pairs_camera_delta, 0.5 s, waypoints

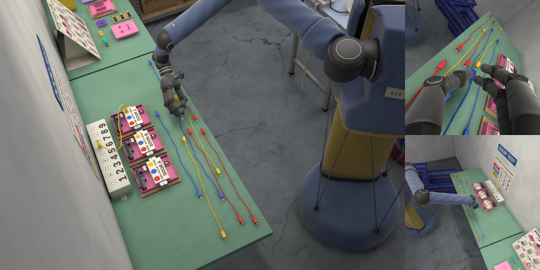R -102 -109 1763, 34 94 -3, -58 19 -79, 9, tips 0 -11 174, 15 27 178, -15 14 178. Base. Camera 1375, -8 -62 -78

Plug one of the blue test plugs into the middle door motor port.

position x=-38 y=-1 z=-49 rotation rx=+8.2 ry=-31.6 rz=-0.8 grip=-9 thumb thumb_x=+0 thumb_y=+12 thumb_z=-6 index index_x=+0 index_y=+0 index_z=+0 middle middle_x=+1 middle_y=-20 middle_z=-9 | base forward=+0 left=+0 turn_left=+0.0
